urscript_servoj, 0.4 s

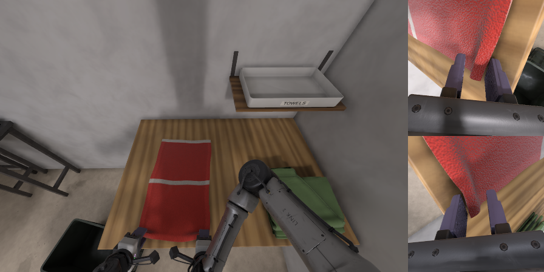R joints 65 2 -130 125 25 -111 59, 263 -20 31, 63 -13 -77, 75 -16 64, 30. L joints 20 64 -77 135 -6 -58 160, 316 223 30, 61 -22 -76, -72 26 -65, 30. Torso joints 344. Base. Camera 233 -14 725, 59 -11 -80, -19 -98 0
servoj([1.1345, 0.0262, -2.2675, 2.1752, 0.4401, -1.9293, 1.0343]) # right
rq_move(173) # right
servoj([0.3505, 1.1107, -1.3409, 2.3578, -0.1061, -1.0081, 2.7997]) # left
rq_move(173) # left
set_torso([0.344])
set_base([0.000, 0.000, 0.0000])

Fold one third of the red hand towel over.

servoj([1.1340, 0.0402, -2.2209, 2.2230, 0.4889, -1.9254, 1.0228]) # right
servoj([0.3732, 1.1320, -1.3426, 2.4148, -0.0081, -1.0676, 2.7590]) # left
set_base([0.000, 0.000, 0.0002])
